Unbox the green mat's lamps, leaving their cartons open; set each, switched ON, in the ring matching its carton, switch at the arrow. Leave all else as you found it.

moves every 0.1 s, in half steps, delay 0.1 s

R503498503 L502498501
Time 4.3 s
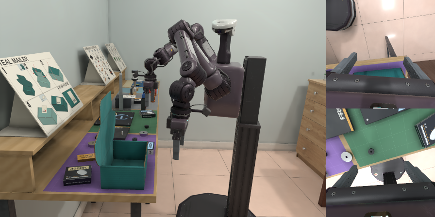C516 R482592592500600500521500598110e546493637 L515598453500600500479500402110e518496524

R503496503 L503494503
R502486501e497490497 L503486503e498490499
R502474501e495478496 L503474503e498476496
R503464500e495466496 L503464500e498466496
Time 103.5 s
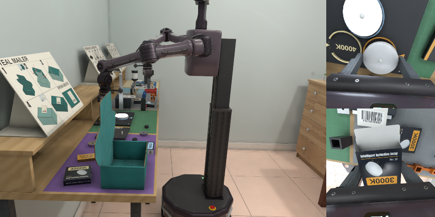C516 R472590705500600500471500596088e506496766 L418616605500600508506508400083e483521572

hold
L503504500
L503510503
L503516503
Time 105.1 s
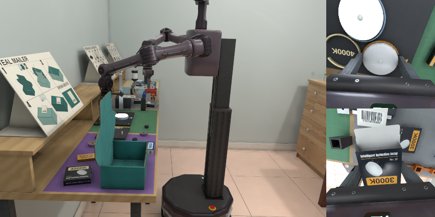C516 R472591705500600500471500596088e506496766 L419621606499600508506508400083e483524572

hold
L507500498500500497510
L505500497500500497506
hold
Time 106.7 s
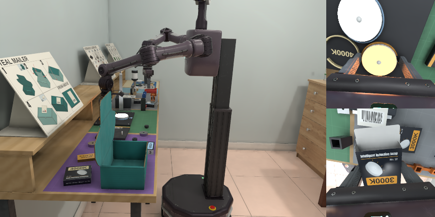C516 R472591705500600500471500596088e506496766 L419621605500600508506508400089e483524572

R458508525 L503484500
R439510536 L504474498
R425510544 L504462498
R415508549e477498481 L504452501e498472496
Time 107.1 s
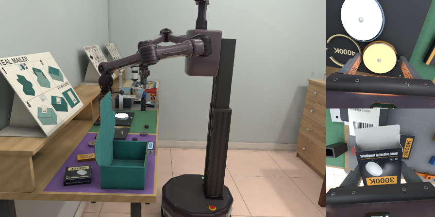C516 R460593712501600500471500596088e504498765 L419617605500600508506508400089e483521570

R413506552e472496474 L503440500
R413504552 L507434498500504500500
R414510551 L515440497500512500500e503458490
R416516548 L524452494499524502500e504460483
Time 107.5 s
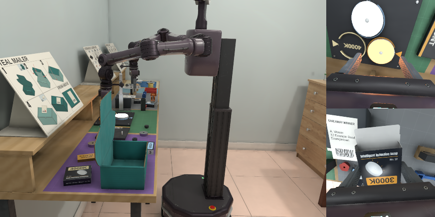C516 R440595724501600500471500596088e498498759 L420604606499600508504508400089e484512566

R426528542 L535466492500538503500e512470476
R435542537 L545480490499550502500
R451556527 L550486490497558503500
R469566519 L553490489497560503500
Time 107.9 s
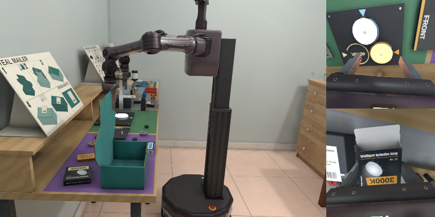C516 R424603733501600500471500596088e490504749 L428597604500600507472506404089e488506559

R487566510 L555490491497562503500
R497562503 L555492491497562503500
R503556500 L556490489497562503500e518480478
R504548498 L554490488499562502500
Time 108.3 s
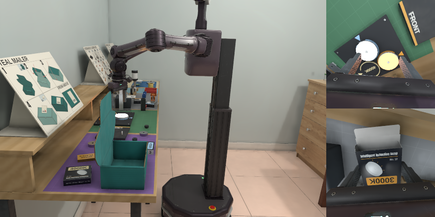C516 R420617735500600500471500596088e487513745 L439596602500600505430503428089e493502551

R504534498 L553490489499562502500
R501518498 L553492489499562502500
R504508498 L553492489499562502500
L555492491499562502500
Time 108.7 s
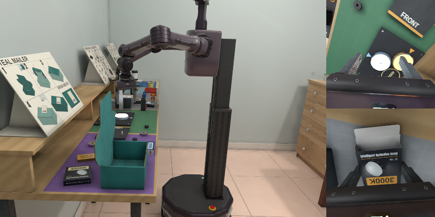C516 R420624735500600500471500596088e486517743 L451594599500600503405501469089e499500545

L555492491497562500500e517482486
L552490491497562500500
L552490491499562502500
L553492489499560502500
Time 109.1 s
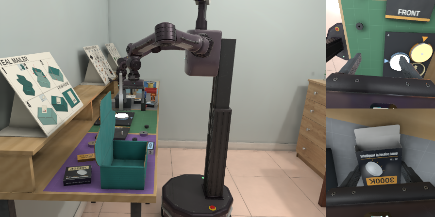C516 R421624735500600500471500596088e486517743 L462592597500600502401500517089e504497540

L549492491497556500500
L542492493497548500500
L529494496498534499500
R503498500500500500510 L518498497498520499500
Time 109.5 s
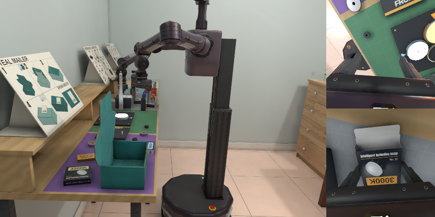C516 R421624735500600500471500596088e486517743 L472591596500600500416500554089e509496537

L510498498500508500500
L506498499500502500500
hold
hold
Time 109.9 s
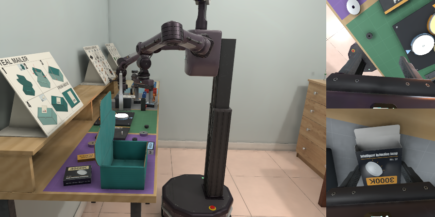C516 R420624735501600500471500596098e486517743 L473590595500600500420500559089e509496536

hold
hold
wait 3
R503500503
hold
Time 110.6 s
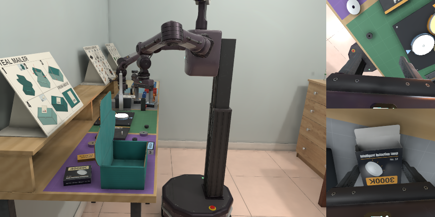C516 R420624735500600500471500596098e486517743 L473590595500600500419501559089e509496536

hold
hold
R503490500
R503480500
R503464500
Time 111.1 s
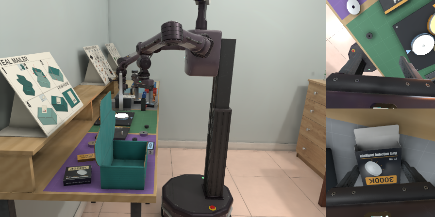C516 R420623735500600500471500596098e486516744 L473590595500600500419501559089e509496536

R504452501
R506440499
R506434499
R514432493
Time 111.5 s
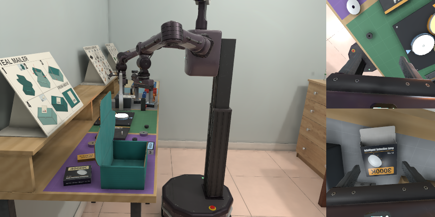C516 R421610735500600500471500596098e488509747 L473590595500600500419501559089e509496536

R527436486
R547446474
R566458464
R581470455
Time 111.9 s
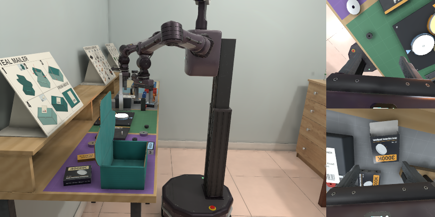C516 R430598730500600500471500596098e495502756 L473591595500600500419501559089e509496536

R589478449e531484531
R593482447e528486526
R594484446
R594486446
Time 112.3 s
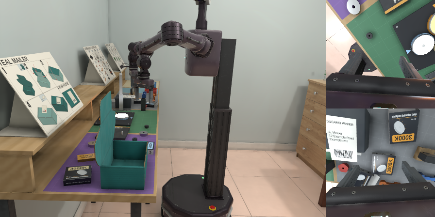C516 R450594718500600500471500596098e503500764 L473590595500600500419501559089e509496536

R590484447
R581484453e507490504
R570486459e503478497
R553492471e500486497
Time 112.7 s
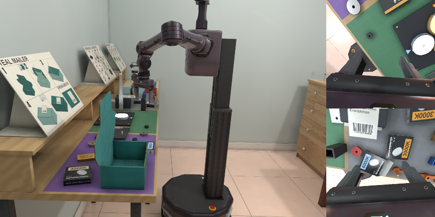C516 R468591708500600500471500596098e506497766 L473590595500600500419501559089e509496536

R534494481e498494499
R518496491
hold
hold
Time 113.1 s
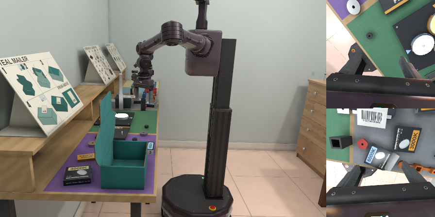C516 R472590705500600500471500596098e506497766 L473590595500600500419501559089e509496536

hold
hold
B500501500
B500504500
B500509500
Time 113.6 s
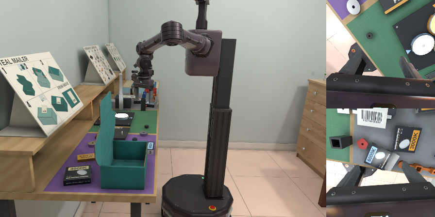C516 R472590705500600500471500596098e506497765 L473590595500600499419501559089e509496536

B500514500
B500519501
B500524501
B500528501
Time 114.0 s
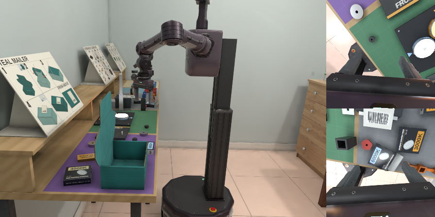C516 R472590698500600500471500596098e506497757 L474590588500600499419501559089e509496527

B500533500
B500537500
B500540501
B500544502
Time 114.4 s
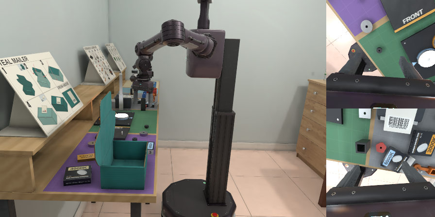C516 R472590683500600500471500596098e506497741 L474590573500600499419501559089e510496511

B500548501
B500551501
B500553501
B500556501
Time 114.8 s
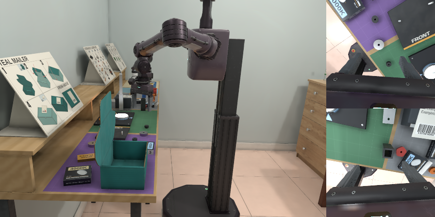C516 R472590661500600500471500596098e506497718 L474590551500600499419501559089e511496489

B500559501
B499562502
B499563502
R503498497 B500564501
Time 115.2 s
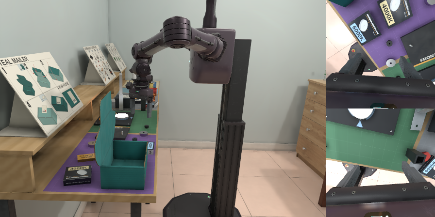C516 R473590634500600500470500595098e506497690 L475590524500600499419501558089e512496461

B500566501
B500567501
B500567502
B500567502
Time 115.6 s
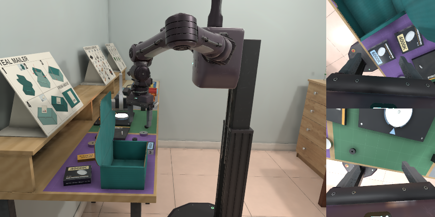C516 R473590604500600500470500595098e507497660 L476590493500600500419501558089e513496431

B500567501
B500566501
B499565502
B499564502
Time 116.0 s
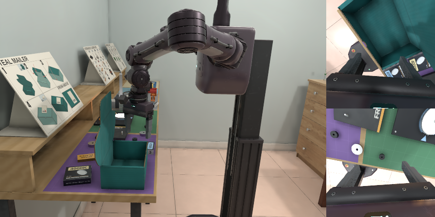C516 R474590573500600500469500595098e507497630 L478591463500600500418501558089e515496401

B500563501
B500561501
B500558501
B500556501
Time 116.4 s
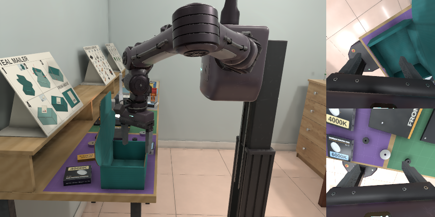C516 R475590545500600500469500595098e508497603 L479591435500600500418500557089e516496374

B500553501
B500550501
B500547501
B500543501
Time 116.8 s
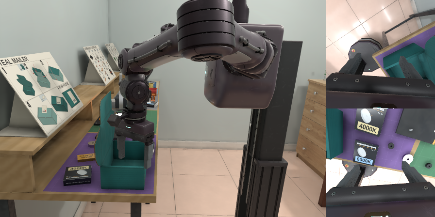C516 R476590521500600500469500595098e508497580 L480591411500600500418500557089e517496351

B500539501
B500535501
B500531501
L502498504 B500527501
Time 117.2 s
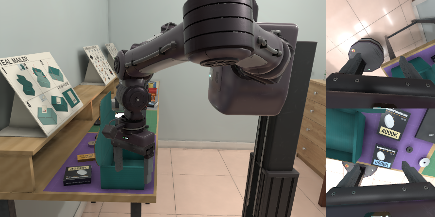C516 R476590504500600500468500595098e508497564 L481591394500600500418500557089e518496335

B499522500
B499517500
B500513500
B501508500
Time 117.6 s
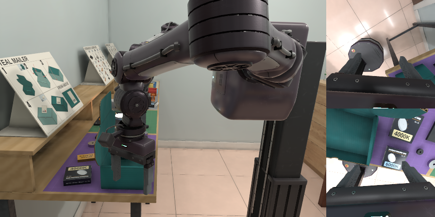C516 R477590495500600500468500595098e509497556 L481591385500600500418500557089e519496327

hold
hold
hold
hold
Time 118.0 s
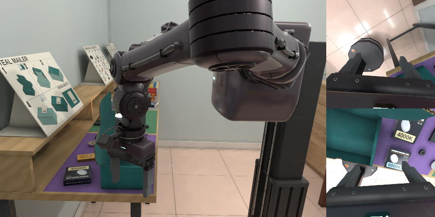C516 R476590494500600500468500595098e509497555 L481591384500600500418501557089e519496326

hold
hold
hold
hold
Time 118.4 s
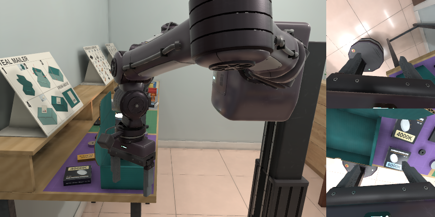C516 R477590494500600500468500595098e509497555 L481590384500600500418500557089e519496326

hold
L502486501500504500521
L503470500502510501500
L503446500503520503500e518476494
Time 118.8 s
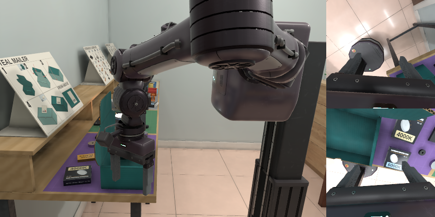C516 R476590494500600500468500595098e509497555 L481587384500600500420500560089e520495325

L502426501504528501500e523456498
L503408503506534502500e531444500
L503396503506536502500e536442501
L499394504506538502500e533440507
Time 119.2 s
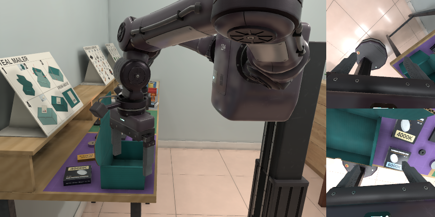C516 R476590494500600500468500595098e509497555 L481568384499600504437496578110e528484324

L495400509506540502500e530440514
L486414520506540505500e516444524
L474432531506540505500e496454530
L459454546505540504500e470464540
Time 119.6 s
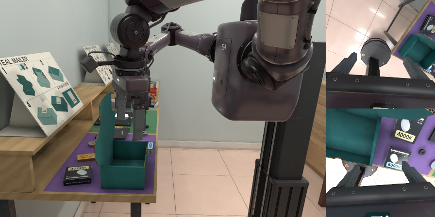C516 R477590494500600500468500595098e509497555 L478549388497600509464490593110e532472328

L443474562506538505500e452470551
L434488573505538507500
L431496578506538508500
L431500580506538508500
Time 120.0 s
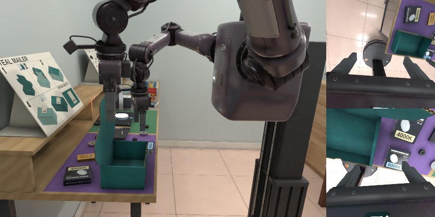C516 R476590494500600500468500595098e509497555 L463545403497599514494486599110e520467341

L430500582505538509500
L428498581505538509500
L429498579507538511500
L429500579507538511500
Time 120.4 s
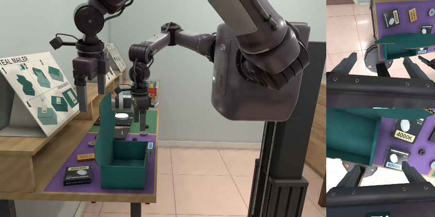C516 R476590494500600500468500595098e509497555 L447545422496598519525482595110e508466358

L429502576505538512500
L433508572505538512500
L441518565505538512500
L454538550504538514500
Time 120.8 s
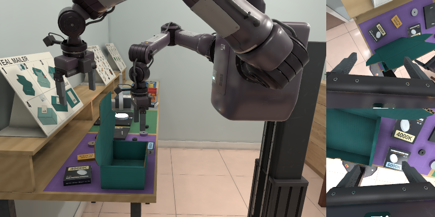C516 R476590494500600500468500595098e509497555 L432547438495597524553482583110e500469376

L469558534504536514500
L483578517507536514500
L492594504506538515500
L498604499504536514500
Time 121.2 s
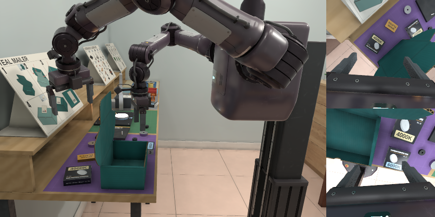C516 R476590494500600500468500595098e509497555 L427564444493596529577486563110e494477379

L501606498504536514500
L503608497504536517500e475568490
L504606498504536517500e476578488
L503598497504530514500e479580493
